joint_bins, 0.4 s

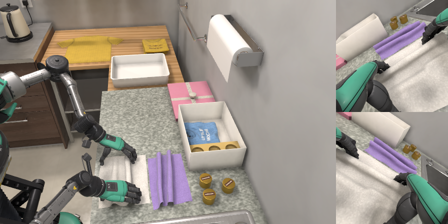R joints 106 47 -115 117 45 -52 90, 509 -86 9, 2 18 -98, 100 5 3, 96, tips 16 -18 118, 21 110 120, 4 115 120, -13 114 118, -28 109 99. L joints 97 49 -106 119 43 -58 87, 500 79 9, 1 -17 -99, -100 4 -2, 96, tips 16 19 119, 21 -111 121, 4 -116 119, -12 -114 118, -28 -109 99. Torso joints 233. Base. Camera 606 -669 890, 11 76 -64, 99 -14 0

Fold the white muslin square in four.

126 128 128 132 123 123 133 255 130 113 119 128 142 118 128 141 119 128 139 120 127 139 117 126 129 128 129 126 129 130 255 130 142 120 128 115 118 128 117 120 128 117 120 126 116 118 128 128 128 128
